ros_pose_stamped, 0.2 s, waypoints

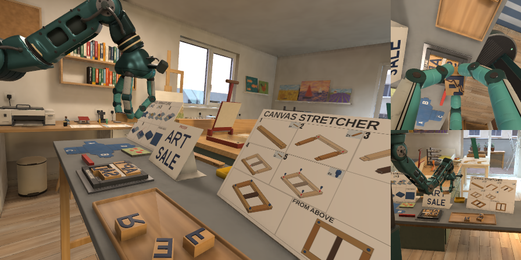R 581 -57 232, -4 5 -100, -99 -14 3, 37, tips 0 -12 153, 11 6 152, -49 28 153. Base. Camera 563 -614 271, 33 94 -14, 94 -32 7
pose: {position: {x: 0.5812, y: -0.0569, z: 0.2322}, orientation: {x: -0.754, y: 0.656, z: 0.029, w: 0.006}}
gripper: {position: 0.0375}
thumb: {thumb_x: 0.0000, thumb_y: -0.0123, thumb_z: 0.1525}
index: {index_x: 0.0110, index_y: 0.0064, index_z: 0.1523}
middle: {middle_x: -0.0486, middle_y: 0.0280, middle_z: 0.1529}
base: {forward: 0.0000, left: 0.0000, turn_left: 0.000}

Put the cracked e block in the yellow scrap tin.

pose: {position: {x: 0.5853, y: -0.0573, z: 0.2299}, orientation: {x: -0.754, y: 0.656, z: 0.032, w: 0.004}}
gripper: {position: 0.0234}
thumb: {thumb_x: 0.0000, thumb_y: -0.0107, thumb_z: 0.1515}
index: {index_x: 0.0106, index_y: 0.0057, index_z: 0.1527}
middle: {middle_x: -0.0364, middle_y: 0.0205, middle_z: 0.1519}
base: {forward: 0.0812, left: 0.0011, turn_left: 0.029}
